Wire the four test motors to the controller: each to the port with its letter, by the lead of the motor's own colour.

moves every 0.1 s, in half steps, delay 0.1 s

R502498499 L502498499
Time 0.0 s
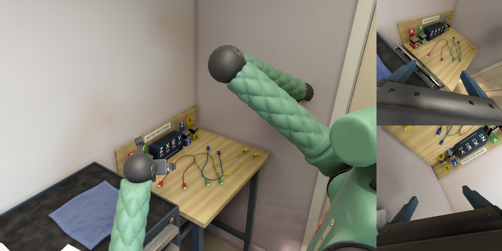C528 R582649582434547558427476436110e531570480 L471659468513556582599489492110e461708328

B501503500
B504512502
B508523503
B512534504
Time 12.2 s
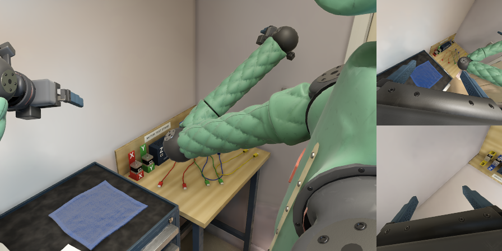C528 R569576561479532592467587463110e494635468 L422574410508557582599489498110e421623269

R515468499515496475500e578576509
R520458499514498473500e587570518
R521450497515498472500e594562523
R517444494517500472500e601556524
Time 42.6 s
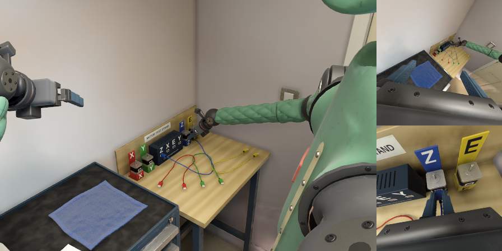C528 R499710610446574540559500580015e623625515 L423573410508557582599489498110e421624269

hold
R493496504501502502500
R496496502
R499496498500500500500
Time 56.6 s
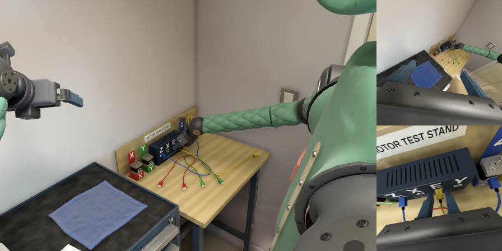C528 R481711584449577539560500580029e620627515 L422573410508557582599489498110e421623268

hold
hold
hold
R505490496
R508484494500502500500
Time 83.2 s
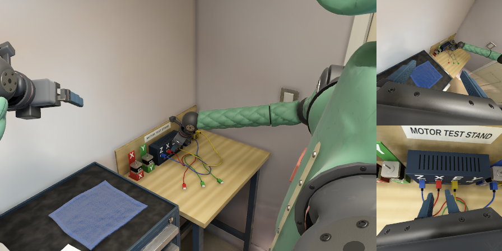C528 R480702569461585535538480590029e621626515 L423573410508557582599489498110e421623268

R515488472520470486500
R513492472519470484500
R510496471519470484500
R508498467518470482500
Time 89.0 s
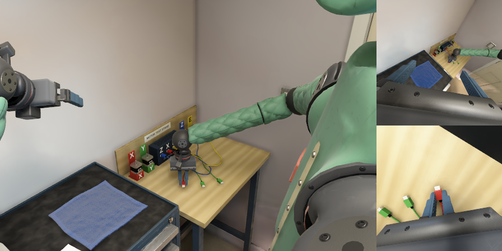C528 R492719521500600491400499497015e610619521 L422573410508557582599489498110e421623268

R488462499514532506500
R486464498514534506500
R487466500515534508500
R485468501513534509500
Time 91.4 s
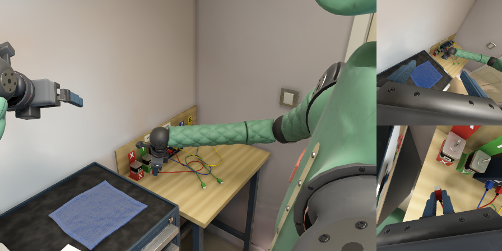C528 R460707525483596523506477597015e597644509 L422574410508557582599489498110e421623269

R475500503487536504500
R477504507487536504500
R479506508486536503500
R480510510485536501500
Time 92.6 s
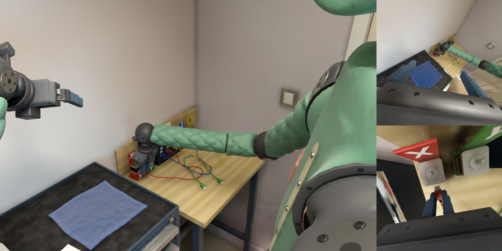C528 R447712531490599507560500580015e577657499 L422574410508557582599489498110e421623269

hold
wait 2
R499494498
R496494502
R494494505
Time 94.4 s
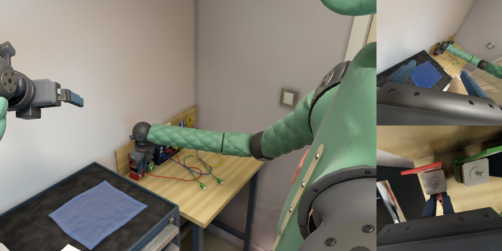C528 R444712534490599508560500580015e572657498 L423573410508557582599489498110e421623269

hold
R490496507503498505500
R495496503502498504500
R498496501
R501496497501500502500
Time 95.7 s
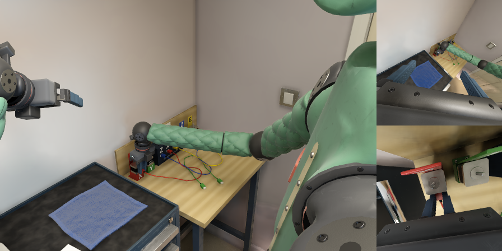C528 R444712534489599507560500580027e573657499 L422573410508557582599489498110e421623269

hold
hold
R503490496502498499500
R505484496503498501500
R509478491505494502500
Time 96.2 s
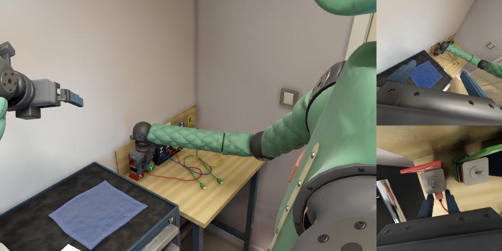C528 R444712534490599508560500580029e574657499 L422574410508557582599489498110e421623269

R516474488507486501500
R523470482512478501500
R527468478514472502500
R530472479516470501500
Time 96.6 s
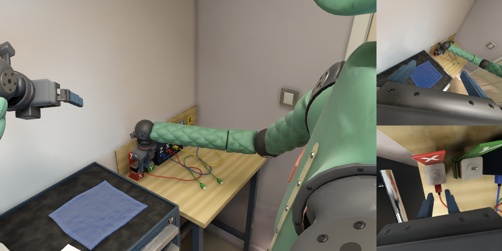C528 R447707532488598512552496586029e579654501 L422573410508557582599489498110e421623269

R531474481518468500500
R530480483519466498500
R531488485521466497500
R531492490521466497500
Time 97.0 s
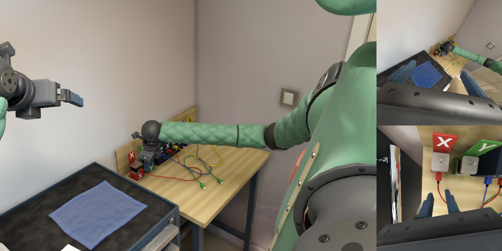C528 R453702528484596522530484594029e589649506 L423573410508557582599489498110e421623269

R531496491518466496500
R530498494517466494500
R531500496519466493500
R530500494518466491500
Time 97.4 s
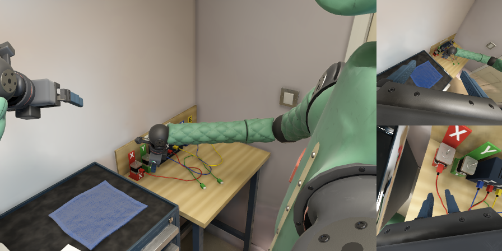C528 R460702526480593531505470595029e597643510 L422573410508557582599489498110e421623269

R533498495518466491500
R530498494517466489500
R530500494516466488500
R530500494514466489500
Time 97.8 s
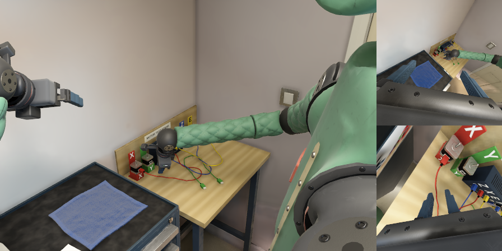C528 R467702525478590538475457587029e605634515 L422573410508557582599489498110e421623269

R532500493514466487500
R533498495513466485500
R531498496513468485500
R530498494510468484500
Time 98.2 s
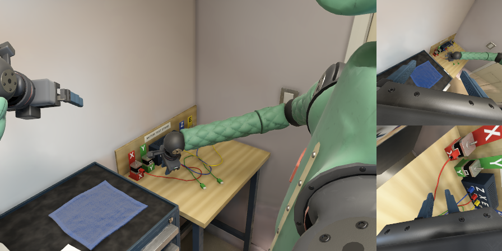C528 R473703525477588541453453575029e609628517 L422573410508557582599489498110e421623269

R530498494509466482500
R530498494507466483500
R530498494505466482500
R530500494504466480500
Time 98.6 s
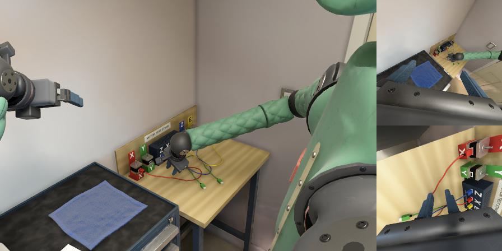C528 R479703524477588542430455556029e612620520 L422573410508557582599489498110e421623269

R531498496504466480500
R532500493502466481500
R530498494500466482500
R532500493498466481500
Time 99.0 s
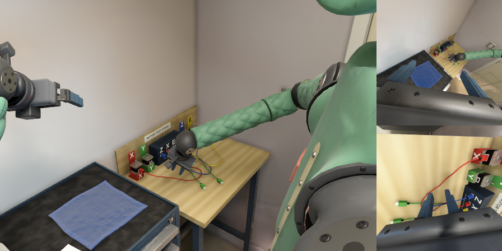C528 R486704523480590538413465535029e615613523 L422573410508557582599489498110e421623269

R533498495496466482500
R533498495496466482500
R535500494494466483500
R535500494492466484500
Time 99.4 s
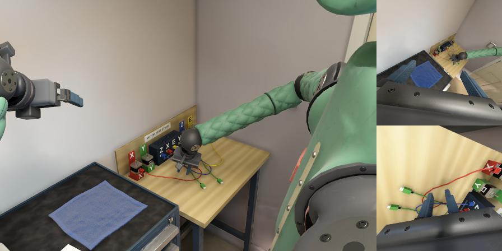C528 R492705523483594531403479512029e617605525 L422573410508557582599489498110e421623269

R535498494492466484500
R537500493491466482500
R537500493489466483500
R535500494489466486500
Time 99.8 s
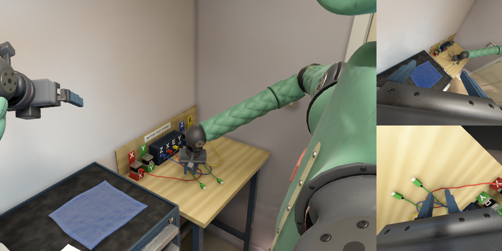C528 R501706522490597520402493484029e620597526 L422573410508557582599489498110e421623268

R535498494488466488500
R537500493485464487500
R535500494485466487500
R530498494488470490500
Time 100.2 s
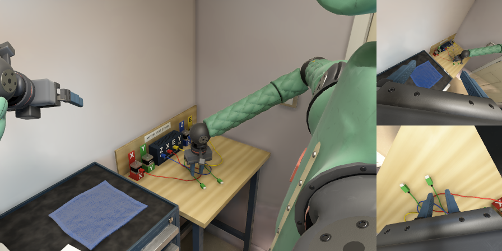C528 R507706521494599510407499463029e622592527 L422573410508557582599489498110e421623268

R526498494489474492500
R520498495491480495500
R514496497494488496500
R508496498
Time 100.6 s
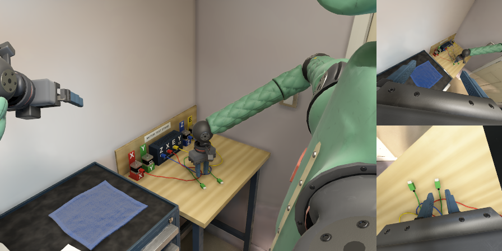C528 R512707520499600501416500445029e623589527 L422573410508557582599489498110e421623268

hold
hold
R501506497
R501518497500502500500
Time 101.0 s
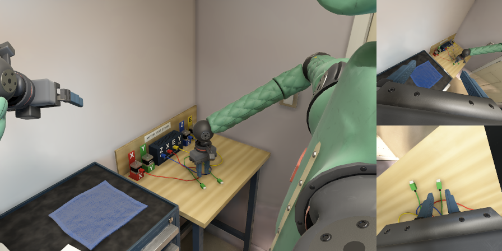C528 R513707520500600500417500444029e623589527 L422573410508557582599489498110e421623268

R501534497500506500500
R501546497500508500500
R502550499500508500500
R500546500501508502500
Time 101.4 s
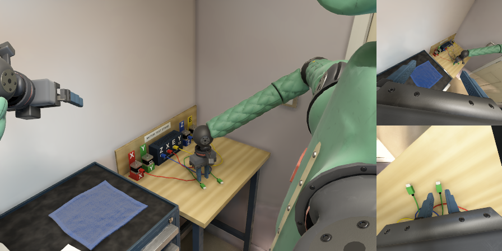C528 R513714520500600499415500447029e622594526 L422573410508557582599489498110e421623268

R499534498
R501522497502502499500
R502512499
R501504497
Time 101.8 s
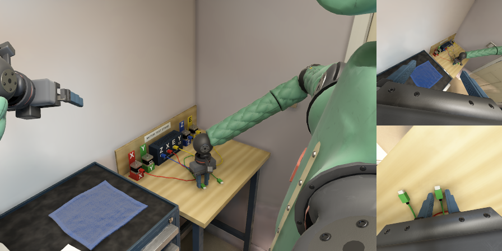C528 R513722520500600500413500450029e621600525 L422573410508557582599489498110e421623268

R501500497
hold
hold
R501496497500500500471
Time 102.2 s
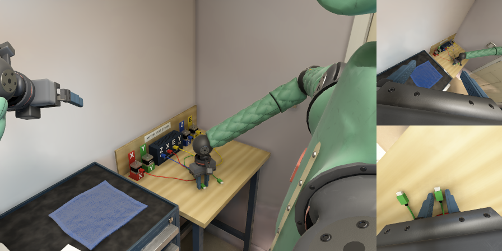C528 R513724520500600500413500450029e620601525 L422573410508557582599489498110e421623268

hold
hold
hold
hold
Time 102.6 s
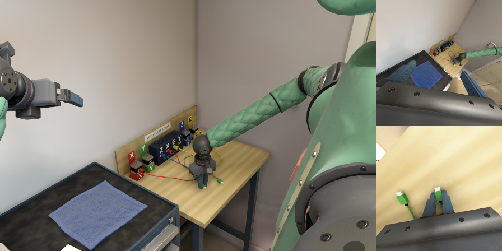C528 R513724520501600500413500450015e620601525 L422573410508557582599489498110e421623268

hold
R502492499
R502486499501502502500
R497478499504508503500
R496472500506514504500
R494468501509520505500
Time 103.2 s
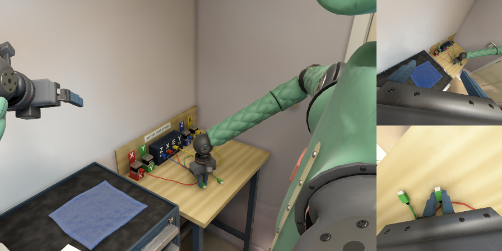C528 R513722521500600501412500452015e621599526 L422573410508557582599489498110e421623268

R492466502512526507500
R490464503513532509500
R488464503512536512500
R488466503512536512500
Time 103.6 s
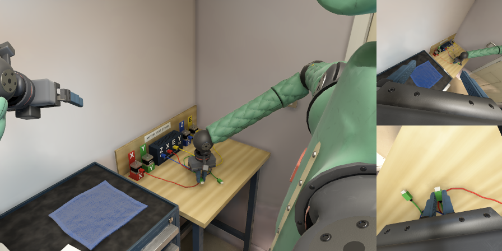C528 R511715521496599509405499470015e622596526 L422573410508557582599489498110e421623268

R487466504512536512500
R485470505511534513500
R483472506511534514500
R479476508509534514500
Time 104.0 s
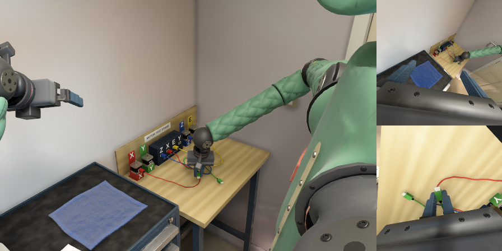C528 R508709523490598519400491496015e623594526 L422573410508557582599489498110e421623268

R475480508507536514500
R471484510508536516500
R471484510508536516500
R472484511503536516500
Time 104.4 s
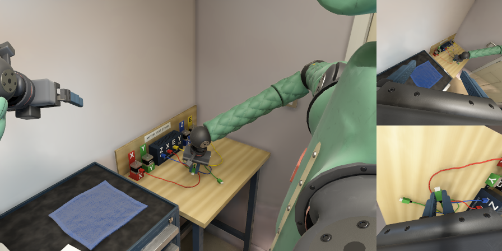C528 R502705525486595528404480521015e622597526 L422573410508557582599489498110e421623268

R474484510502534517500
R472484511502534517500
R471484510501536515500
R471484510499536516500
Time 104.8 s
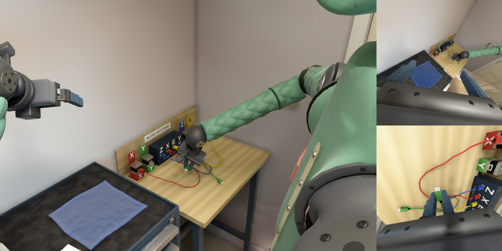C528 R496702528483592534416468544015e621601525 L422573410508557582599489498110e421623268

R472486511498536514500
R472488511496536515500
R471488510494534516500
R473492509494534514500
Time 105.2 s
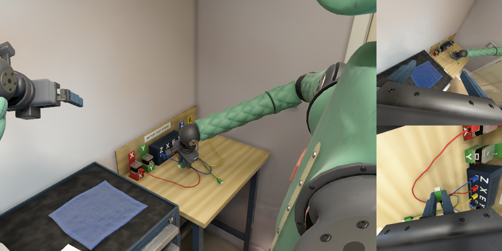C528 R489700531482591537438461568015e617609524 L422574410508557582599489498110e421623268

R474498510491536513500
R471504510490536512500
R472506511489536510500
R471506510487534511500
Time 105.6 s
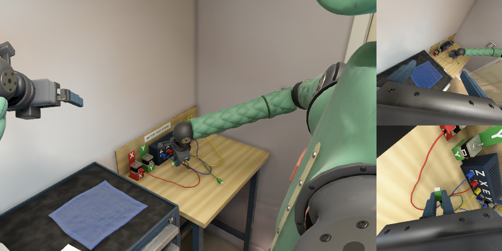C528 R483701533483592535459461582015e614615522 L422573410508557582599489498110e421623268

R472508511487536511500
R473508509486534509500e460546486
R471508510486534507500e455544486
R472506511485534505500
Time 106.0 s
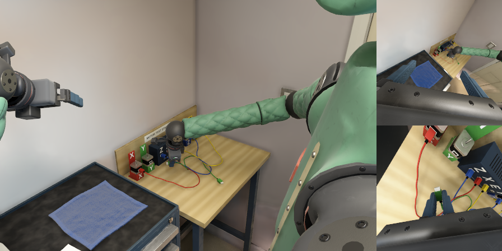C528 R477703536485594530484468593015e609623520 L422574410508557582599489498110e421623269

R473508509484536503500
R471508510486536503500
R472508511486536503500
R477508511485534501500
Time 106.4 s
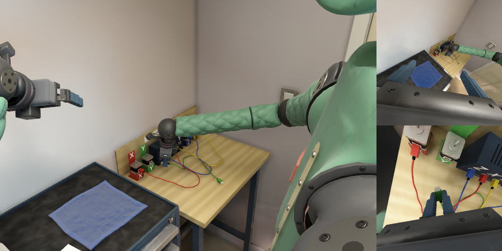C528 R470706539490597522511479597015e601631517 L422574410508557582599489498110e421623268

R477508511482534500500
R478512511484536499500
R480512510485536496500
R481510511485534496500
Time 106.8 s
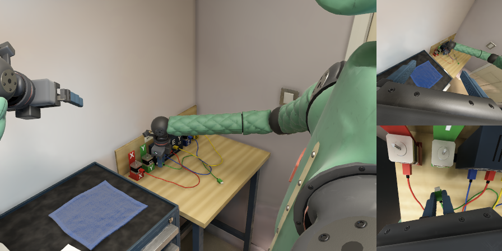C528 R465709542494599512536491593015e593638513 L422573410508557582599489498110e421623268

R484510512487530495500
R484508512489524496500
R485504510492518497500
R490500507497510499500
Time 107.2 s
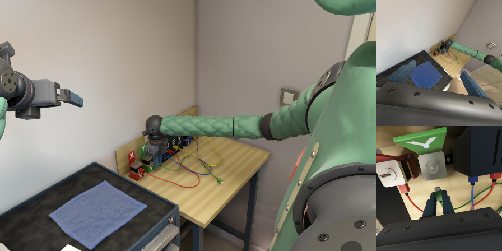C528 R460712545499600501557499582015e582643510 L422574410508557582599489498110e421623268

R495498504500504500500
R498496501
hold
hold
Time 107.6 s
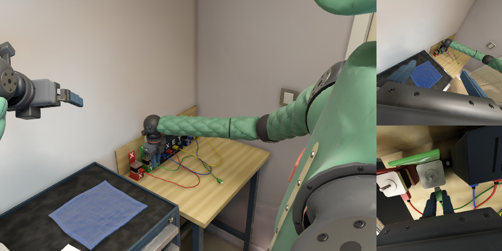C528 R459712546500600500560500580015e581643510 L422573410508557582599489498110e421623268

R501496497
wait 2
R497496499
R496494502
R493494504
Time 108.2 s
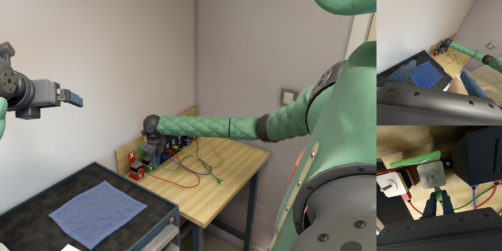C528 R458712546500600500559500580015e580644510 L422573410508557582599489498110e421623268

R492494506
R490496507501500502500
R490496507
R488496508504502503500
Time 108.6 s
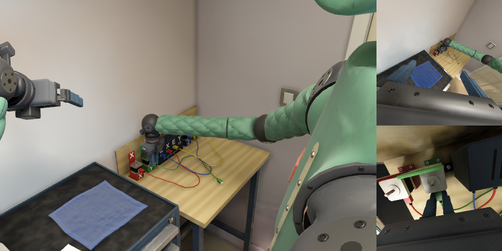C528 R456712548499600500559500580015e578644509 L422574410508557582599489498110e421623269

R485496510504502505500
R485496510
R486496509503500505500
hold
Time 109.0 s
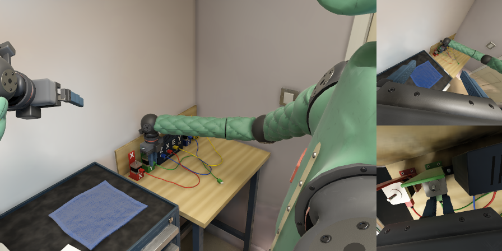C528 R455712549499600501560500580015e576644509 L423573410508556582599489498110e421623269

hold
hold
R492496506504498503500
R495496503503498501500
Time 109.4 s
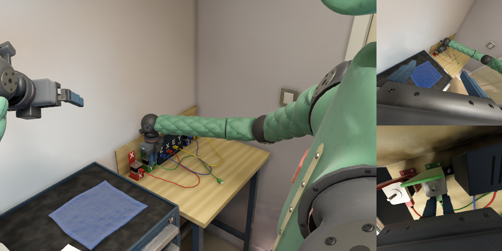C528 R455712549498600501560500580015e576644509 L423573410508557582599489498110e421623269

R500496500500500500500
R501496497
R503496496500498500500
hold
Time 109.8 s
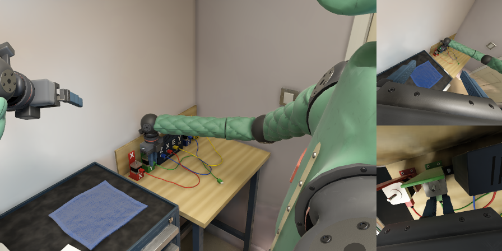C528 R455712549499600501560500580015e576644509 L422574410508557582599489498110e421623269

hold
R501496497500500500500
R501496497500500500514
hold
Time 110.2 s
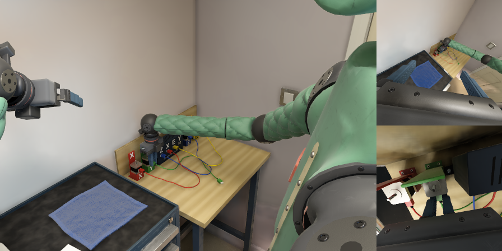C528 R455712549499600501560500580015e576644509 L422573410508557582599489498110e421623269

hold
hold
hold
hold
hold
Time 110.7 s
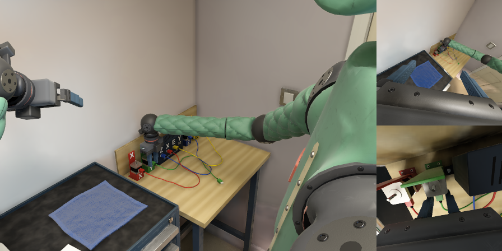C528 R455712549499600501560500580029e576644509 L422573410508557582599489498110e421623269

hold
R503494496
hold
hold
R501496497
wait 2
R503490496
R506484495500498500500
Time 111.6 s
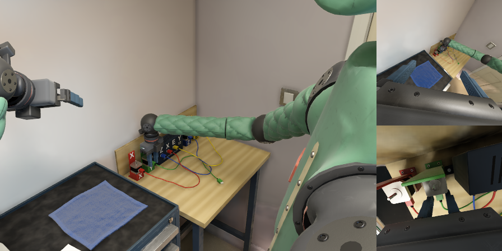C528 R455712549499600501560500580029e577644509 L422573410508557582599489498110e421623268

R511478490503494501500
R518472487506488504500
R526468481511478504500
R531466476513472505500
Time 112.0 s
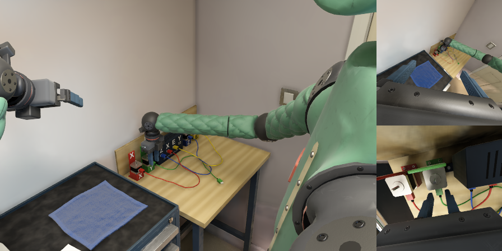C528 R457708547498600503556499583029e581642511 L422574410508557582599489498110e421623269

R533468477515468504500
R536474478517466503500
R537484480516464501500
R533492486516466501500
